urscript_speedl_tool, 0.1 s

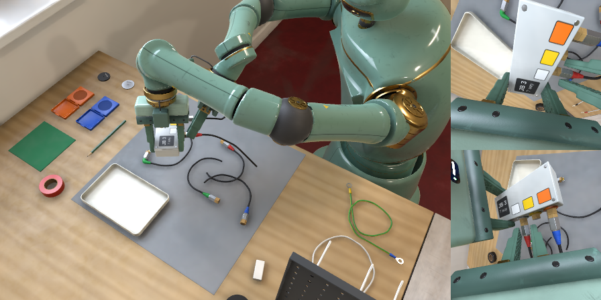R -77 728 601, -48 75 -45, -3 50 87, 18. L -134 730 559, 1 95 -30, 100 0 3, 55. Camera 885, 0 80 60, 100 0 0

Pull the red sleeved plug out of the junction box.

speedl(in_tool([0.001, -0.001, -0.003, 0.00, 0.00, 0.00]), a=5) # right
rq_move(254) # right
speedl(in_tool([0.000, 0.000, 0.000, 0.00, 0.00, 0.00]), a=5) # left
rq_move(152) # left
